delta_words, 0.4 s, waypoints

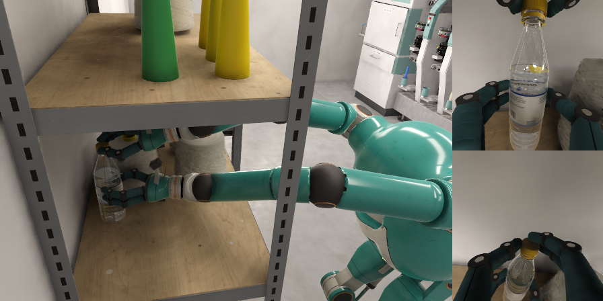R -273 397 729, -97 24 -9, -16 -29 94, 16, tips 0 -17 144, 12 9 143, -12 25 147. L -271 516 734, -100 0 1, 1 -2 100, 51, tips 0 35 146, 12 -33 146, -12 -34 146. Camera 615, 1 48 87, 100 -3 0

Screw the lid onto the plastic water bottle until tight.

R left 1 down 1 tipaway 0 close 15t500509496i500500500m500482494 L down 2 tipaway 0 close 15t500483496i500512498m500513498
